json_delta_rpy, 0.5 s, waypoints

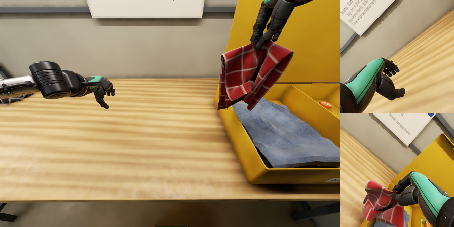R 523 -237 1192, 12 2 -99, 99 8 13, 0, tips 16 39 124, 23 52 126, 4 52 126, -13 47 122, -27 49 109. L 547 243 987, 25 0 -97, -97 0 -25, 50, tips 15 -14 124, 21 -79 125, 4 -79 125, -12 -79 121, -28 -82 110. Base. Head 0 35. Camera 151 -1 1282, 73 0 -68, 0 -100 0

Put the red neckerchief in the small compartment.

{"right": {"position": {"x": 0.2, "y": 1.2, "z": -0.2}, "rotation": {"roll": -0.2, "pitch": -0.8, "yaw": -0.3}, "thumb": {"thumb_x": 2.0, "thumb_y": 20.4, "thumb_z": -8.4}, "index": {"index_x": -2.5, "index_y": -14.1, "index_z": -6.2}, "middle": {"middle_x": 0.3, "middle_y": -7.3, "middle_z": -3.7}, "ring": {"ring_x": 0.1, "ring_y": 0.6, "ring_z": -0.1}, "little": {"little_x": 0.1, "little_y": 0.0, "little_z": 0.0}}, "left": {"position": {"x": 0.4, "y": 0.7, "z": -0.1}, "thumb": {"thumb_x": 0.1, "thumb_y": 0.2, "thumb_z": 0.0}, "index": {"index_x": 0.0, "index_y": -0.8, "index_z": 0.0}, "ring": {"ring_x": 0.0, "ring_y": -0.2, "ring_z": 0.0}, "little": {"little_x": 0.0, "little_y": -0.2, "little_z": 0.0}}, "base": {"forward": -11.9, "left": -132.1, "turn_left": 0.0}, "head": {"pan": 0.3, "tilt": -0.9}}
